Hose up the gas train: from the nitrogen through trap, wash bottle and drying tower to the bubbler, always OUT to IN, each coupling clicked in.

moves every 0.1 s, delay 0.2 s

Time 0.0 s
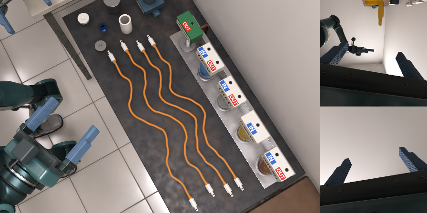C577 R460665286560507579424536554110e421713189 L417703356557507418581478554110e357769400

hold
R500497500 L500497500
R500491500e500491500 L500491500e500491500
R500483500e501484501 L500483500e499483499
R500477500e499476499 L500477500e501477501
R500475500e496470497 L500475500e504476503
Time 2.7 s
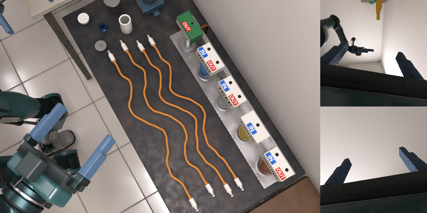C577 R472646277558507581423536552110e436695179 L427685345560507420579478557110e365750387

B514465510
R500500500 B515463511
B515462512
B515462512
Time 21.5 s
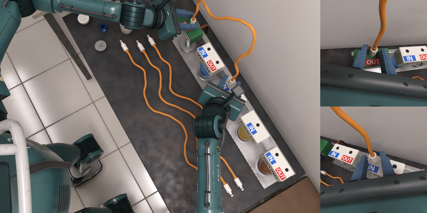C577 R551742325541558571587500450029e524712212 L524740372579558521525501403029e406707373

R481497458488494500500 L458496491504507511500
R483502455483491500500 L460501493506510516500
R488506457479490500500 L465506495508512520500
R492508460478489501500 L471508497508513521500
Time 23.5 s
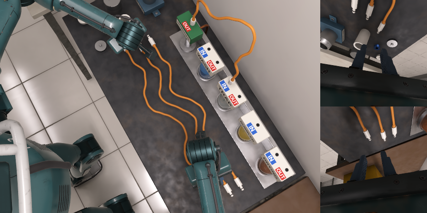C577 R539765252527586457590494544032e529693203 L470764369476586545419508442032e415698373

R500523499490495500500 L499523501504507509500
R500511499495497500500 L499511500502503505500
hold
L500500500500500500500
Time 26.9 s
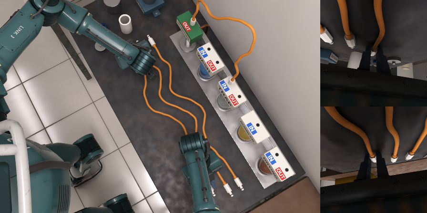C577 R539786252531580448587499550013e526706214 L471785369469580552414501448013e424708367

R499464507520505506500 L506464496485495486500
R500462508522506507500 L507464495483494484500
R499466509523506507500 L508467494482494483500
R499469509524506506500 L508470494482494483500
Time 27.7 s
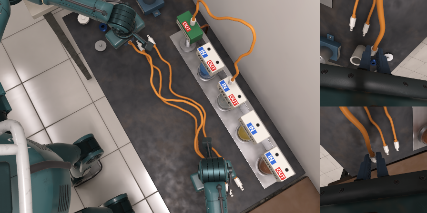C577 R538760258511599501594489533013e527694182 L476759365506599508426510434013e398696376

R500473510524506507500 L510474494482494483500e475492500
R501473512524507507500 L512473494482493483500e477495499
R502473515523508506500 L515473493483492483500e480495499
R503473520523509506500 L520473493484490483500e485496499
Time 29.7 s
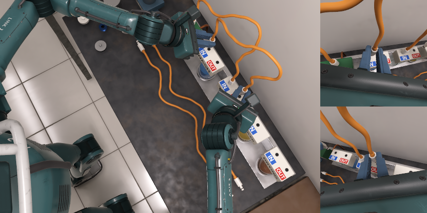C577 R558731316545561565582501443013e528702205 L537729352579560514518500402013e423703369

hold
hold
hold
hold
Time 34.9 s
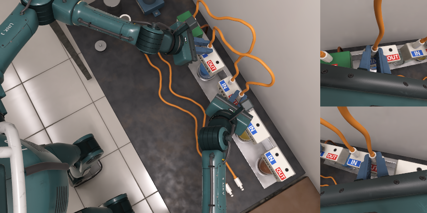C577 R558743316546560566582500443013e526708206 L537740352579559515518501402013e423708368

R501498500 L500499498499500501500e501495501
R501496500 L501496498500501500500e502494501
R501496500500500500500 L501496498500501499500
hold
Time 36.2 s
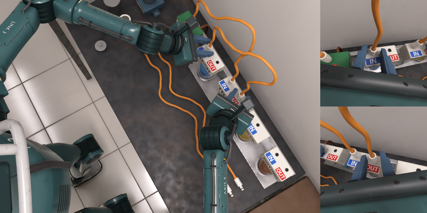C577 R558742316546560565582500443029e526708206 L537740351579560514518500402029e422707368

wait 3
L500501500
R500502500
L500501500
hold
hold
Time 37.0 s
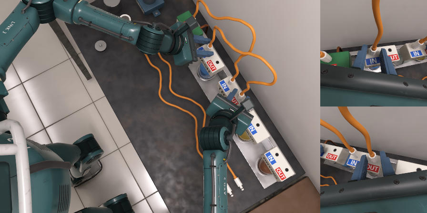C577 R558743316546560565582500443029e526708206 L537740351579560515518500402029e422707368

R493498492499500500500 L490499498501501501500
R487496481497499500503e503493483 L478497496501502502503
R482495469493496501500 L465495496503504506500
R480496461489494501500 L458496498505506511500
R485501460483491501500 L460501503507509516500
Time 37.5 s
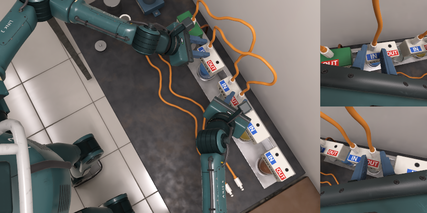C577 R553741309544564563583497445032e527705199 L528739350577563513515503401032e416706371

R492506463479489501500 L466506507508511519500
R497508466478488501500 L472508510508512521500
R499508467477488501500 L475509511509512521500
R501508468477488501500 L477509511509512521500e506484501
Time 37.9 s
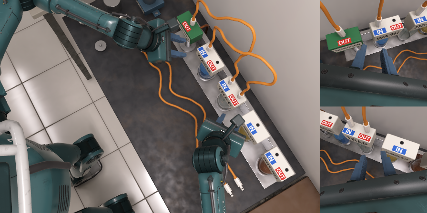C577 R549742294536578551590486458032e528698191 L514740352563577511500515401032e410698374

R502508470477488501500 L478509512509512521500
R503508471477488501500 L479508513509512521500
R503508471478488501500 L479508512509512521500
R503508471478488501500 L479508513509512521500
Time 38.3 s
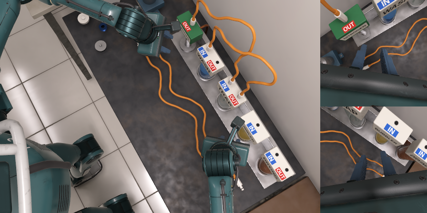C577 R550746279528593525596476484032e529692191 L503745357536592514473525407032e413693375

R503508471477489501500 L479508513510512521500
R503509472477489501500 L480509513510512521500
R504510472478488501500e502492512 L481510513509512521500
R504512473478488501500 L482512512509512521500e514499495
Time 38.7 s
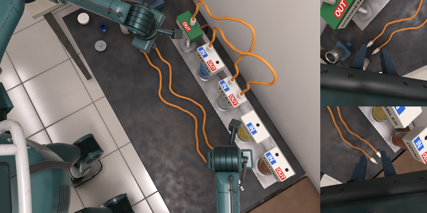C577 R551749268525597501597475506032e530689194 L495748362512597522452525416032e418691373

R504513475478489500500 L482514511509512520500e516497494
R503517478478489500500 L485517511510512520500
R503524481477488501500 L487524510510512521500
R502532488478489501500 L491532507509512520500
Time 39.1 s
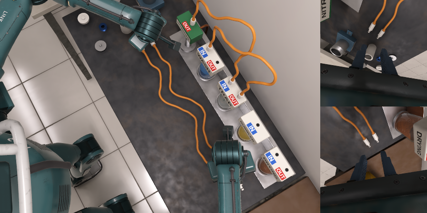C577 R553755257526593473594482530032e530687200 L487754367488593535431517430032e425691371

R501538493480490501500 L495537504508511518500
R501533497485492501500 L497532502506508514500
R501523498490494500500 L499522501505506509500
R500511499 L500511500503503504500
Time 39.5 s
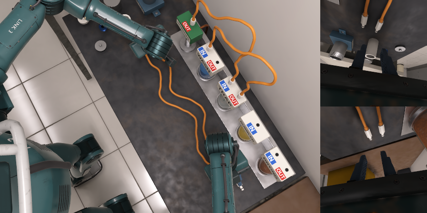C577 R553769252531581450587496548032e528695212 L484768369470581549417503444032e435698365

R500503500499499500500 L500504500
L500500500
R499501500500500500500
hold
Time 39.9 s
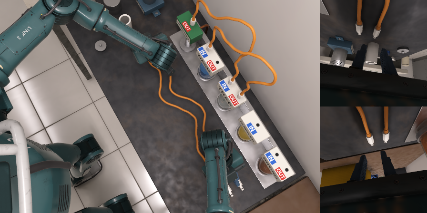C577 R554773252533578446585500552032e528697215 L484772370467578553415500448032e437699363

R500500500
hold
L500499500
R500499500
hold
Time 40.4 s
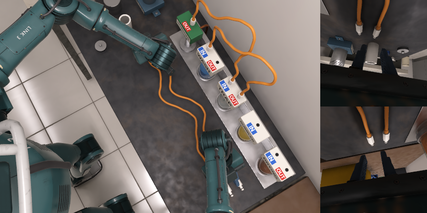C577 R554773252533578446585499552032e528697215 L484772370467578553415500447032e437699363

hold
hold
R500506500 L501506499
R500512500500501500500 L501512499
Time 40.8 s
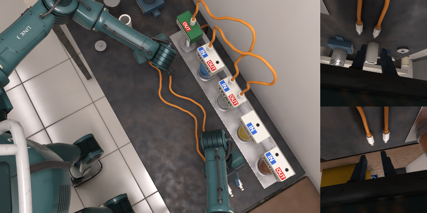C577 R554773252533578447585499552032e528697214 L484772370467578553415500447032e437699363

R500517499 L501517498500501500500
R500519499500501500500 L500519499
R500519500 L500519499
R500516501 L500517500
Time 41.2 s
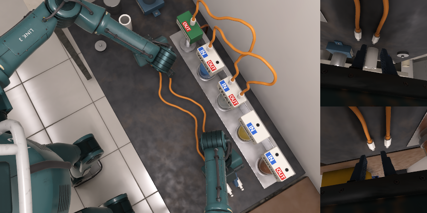C577 R554779251532578446586500551032e527701216 L484778369468578554415500448032e438703361

R500514500 L500514500
R500511500500500500500 L500511500
R500507500 L500506500
hold
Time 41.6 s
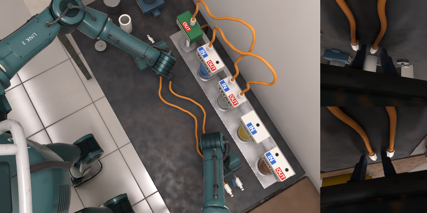C577 R554786251532578446586500550032e525705218 L484785369468578554415500448032e439707359

hold
R500502500500500500468 L500501500500500501468
hold
hold
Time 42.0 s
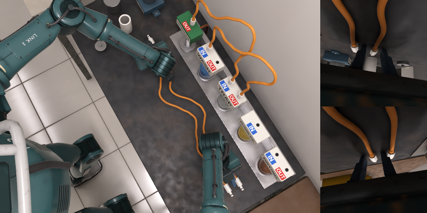C577 R554786252532577446586499550030e525705218 L484785369468578554415500448030e439707359

L499501499499500500500
hold
hold
hold
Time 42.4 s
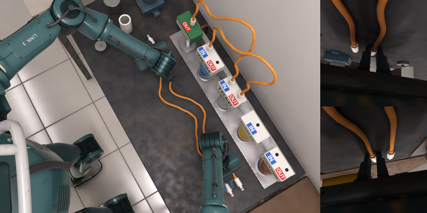C577 R554786252533577446586499550013e525705218 L484785369468578554415500448013e439707359

hold
R500495501504502501500 L500494499497499497500
R500486502509505501500 L500485497493498494500e489487513
R500473505515508500500 L501474496489496490500e480479520
R500466506520510500500 L502467493486495487500
R501464506522511500500 L503466491484495485500
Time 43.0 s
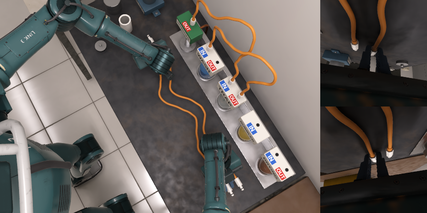C577 R554782252529582451589496546013e527701212 L485781368472583548416502446013e434702364

R502467505523512500500e503482460 L504468490484495484500
R502471505523512500500e500485460 L505472488484494485500
R503473505524512500500e498488462 L507474487483494485500
R504474504524512500500 L507476486483495484500
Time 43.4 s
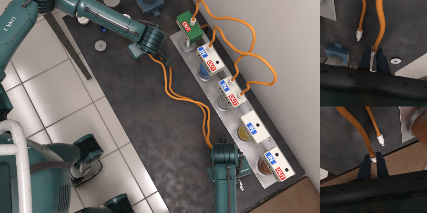C577 R554767255524594477595483527013e529693195 L486766364490596526421508439013e421695372

R504475504523512500500 L507476486483495484500
R504475503523511500500 L507476486483495484500
R504476503523511500500 L508477486484494484500
R505475503524512500500 L509477485484494484500
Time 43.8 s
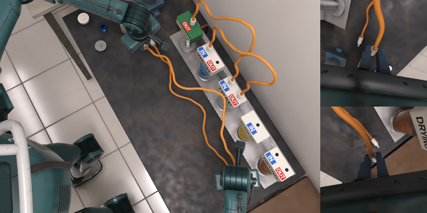C577 R556754257522597511597478500013e527691179 L489754358515599498429510430013e408694376

R506475504524512500500 L510476485484494484500e477496503
R508475504523512500500 L513475486484493484500
R509474505522513500500 L517474486485491484500
R511474507522514499500 L523475485485488484500
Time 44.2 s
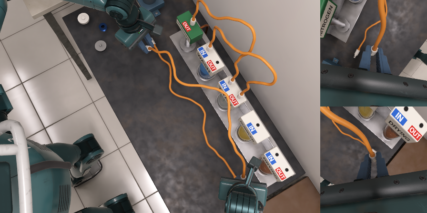C577 R558745258526589536596481478013e521690165 L493744352537591481437509423013e398693377

R514475509521514499500 L530474485487486484500
R518478511518514499500 L538476485490482486500
R521481514514513499500 L546479487493478488500
R523485516510513499500 L552484488496476491500
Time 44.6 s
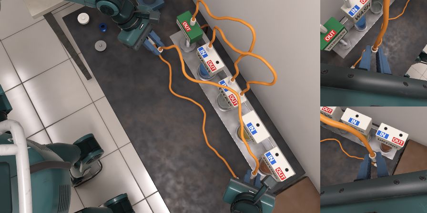C577 R563733261536574556589492454013e518691160 L504733346561575473455505411013e398694377

R523490516507512499500 L554487490498475494500
R521493515505510499500e510499519 L551490492499476495500
R519495514504509499500e509499518 L545492494499478496500
R517498512503508499500 L537497497499482497500
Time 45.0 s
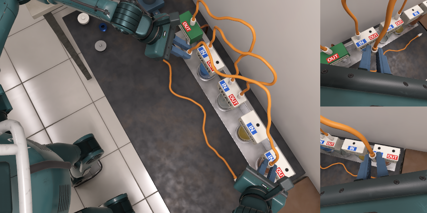C577 R573728268548566558579498438013e522692166 L526726341575566492488502401013e418696373

R514503510502506499500 L529502499500485497500
R512509508501504500500 L519510503500489499500
R510514505500502500500 L512514505500493500500
R506511502 L505511504
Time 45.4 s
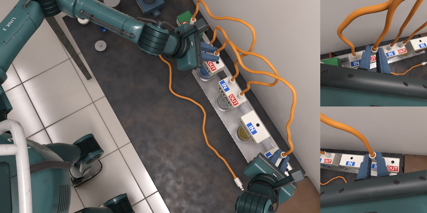C577 R580728273554563555571500430013e524694173 L541726340577563511515500401013e432699366

hold
hold
hold
hold
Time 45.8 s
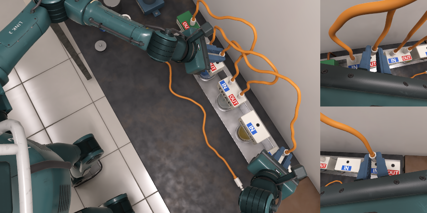C577 R582731274555563555571500430013e524695174 L543729341577563513517500402013e433701365

hold
hold
hold
hold
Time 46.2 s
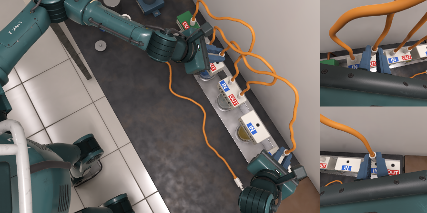C577 R582731274555563555571500430013e524695174 L543729341577563513517500402013e433701365

R499505501 L501505500
R499510501 L501510500
R499513501 L500513500
R499514500 L500513500
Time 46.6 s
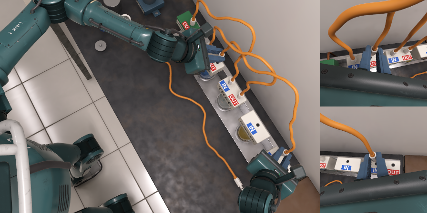C577 R582733274555563555571500429013e524696174 L543731341577563513517500402013e433702365

R499513500 L500512500
R500512500 L500512499e500503499
R500510500 L499511500e500500500
R500509500 L499510500e501502499
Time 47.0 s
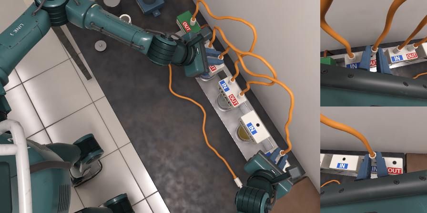C577 R582739274555563555571500429013e524698175 L543736341577563514517500402013e432704365

L500509500500500501500
R500506500
R500506500499501502500
hold
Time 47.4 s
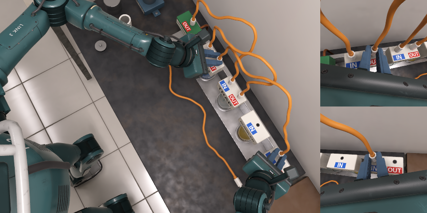C577 R582740274555562555571500430013e524699175 L543737341577562514518501402013e432704365

hold
R500511500 L501512499499500502500
R499516500498500503500 L500518499499500503500
R499520500497500503500 L500522499499501504500
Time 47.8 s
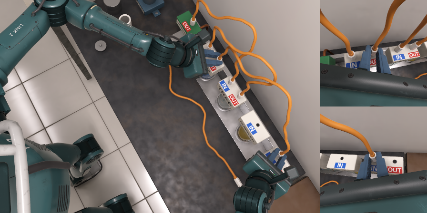C577 R582740274556562555570500429013e524699175 L543738341577562514518501402013e432704365

R499523500497500504500 L500524499499501505500
R499527499496499505500 L500528499499500506500
R499530499 L499532499498500507500
R499530499496500506500 L499535499498500508500
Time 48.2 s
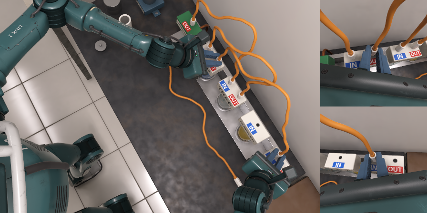C577 R582743274555563555571499429013e524700176 L543739341578561514517501402013e432705364

R499532499 L499537499
L499537499
hold
hold
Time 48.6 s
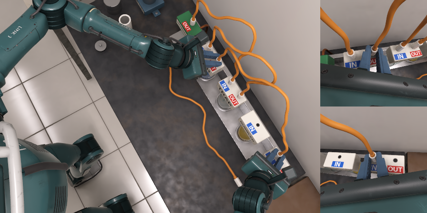C577 R582743274556562555571499429013e524701176 L542740341578561514518501402013e432706364

hold
R499525499496500505500 L500525499498500507500
R500517500497500504500 L501517499499500506500
R500509500499500503500 L501509499499500504500
R500502500500500502500 L501502499500500502500
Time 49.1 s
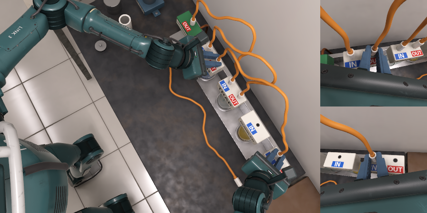C577 R582743274556562555571499429013e524701175 L542740341578561514518500402013e432706364

R500499500500500501500 L501499499500501500500
R500496501 L502496499
R500496501501500500500
hold
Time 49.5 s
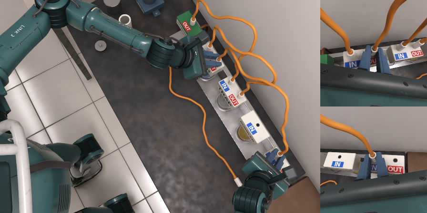C577 R582743274555563555571500429013e524700175 L543740341577562514517500402013e431706365

hold
R500498500501500499516 L501498499501500499516
R500499500e501497501 L501499499
R499504499
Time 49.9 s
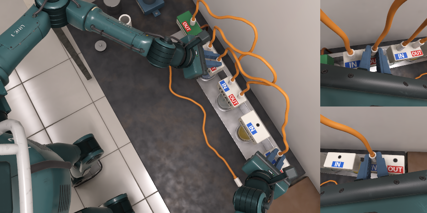C577 R582742274555563555571500429014e524700175 L543740341577563513517500401013e432706364

hold
hold
L500501500
hold
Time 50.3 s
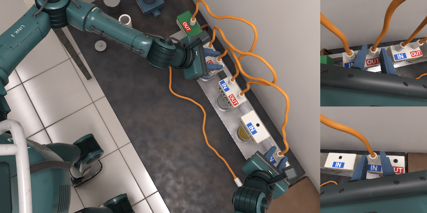C577 R582742274556562556571500429029e524700175 L543740341577562514517501401029e432706364

hold
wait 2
R493499493499500501500 L490498498
R484497484497498501503 L478496497501502502503e486493510
R475495477493495501500 L464495498503504507500
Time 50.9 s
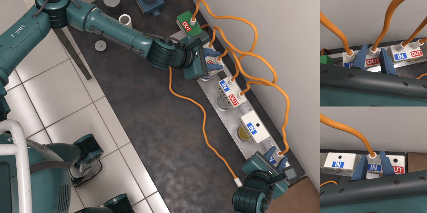C577 R580742272555563555571500429030e523699173 L540740340577562514517501401029e431706365

R471496474488493501500 L457496501505506511500
R474501479483490502500 L459502507507509515500
R479506485479487503500 L465507513508512519500
R484508491478486504500 L470509516508513521500
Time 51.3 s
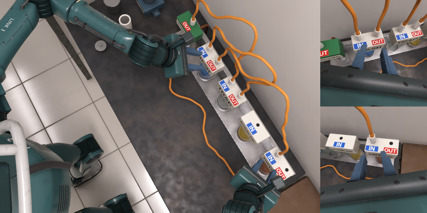C577 R569741263548574547579488440032e521695165 L523739342567574512505512401032e421700371

R487508493478486504500 L473509518509512521500
R489508494478487503500 L475509519509512521500
R490508494478487503500 L476509519509513521500
R491508495478486503500 L477508519509513520500
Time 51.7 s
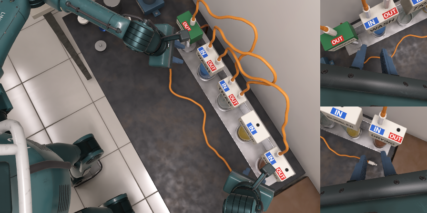C577 R563745259536589529590476463032e523691170 L512743349543589512481522404032e419694373

R491508495478486503500 L477508519510512520500e506489499
R492508495478487503500 L477509519510512521500e508490498
R493508495478487503500 L478508519509512521500e510491497
R493509496478487503500e507493528 L479509520509512520500
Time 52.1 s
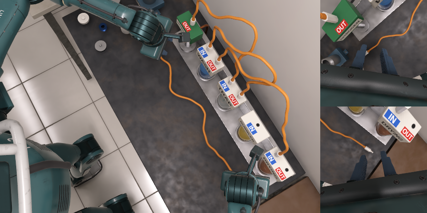C577 R559748257528596504596472491032e527689180 L502747357518596520456526414032e421689373

R494510496478487503500 L481510520510512520500
R496511496478487503500 L482512519510512520500
R497514496478486503500 L484514518509512520500
R499518498478486503500 L487518518509512520500
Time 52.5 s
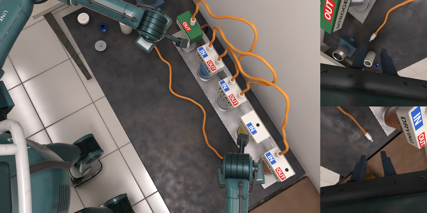C577 R557753255526594478596478519032e530687193 L493752365494595532434520427032e426688371

R502524499478487503500 L492523517510513520500
R508532502479487502500 L500532514510512519500
R512538503481488502500 L507537511509511517500
R511533504485491502500 L508532508507509514500
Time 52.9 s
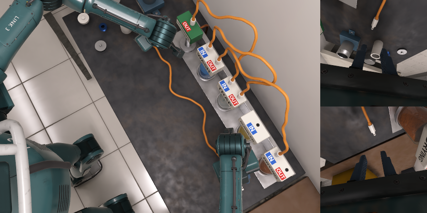C577 R558762255529585457591490540032e529692209 L491761372476586546420509441032e435692366

R508523503490494501500 L506522505504506509500
R504511501495496500500 L503511502502503504500
hold
hold
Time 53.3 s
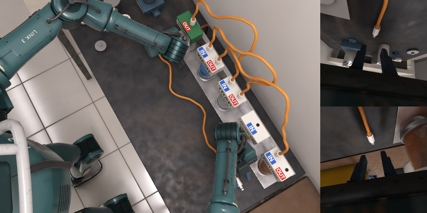C577 R562773256532578446587500550032e526699221 L493772374468578554414500449032e444699358

hold
R501506501 L500505500
R501512500500501500500 L500511500500499500500
R500518500 L500518499
